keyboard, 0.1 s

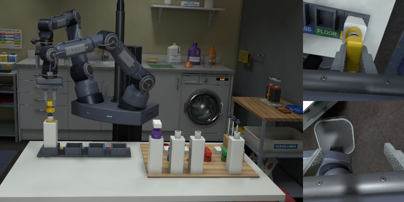R -553 279 1951, 0 100 0, -91 0 41, 110. L -440 393 1596, 1 100 0, -98 1 -20, 23. Base. Camera 635, 1 22 98, 100 -5 0

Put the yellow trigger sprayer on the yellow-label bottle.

L> f2 x23
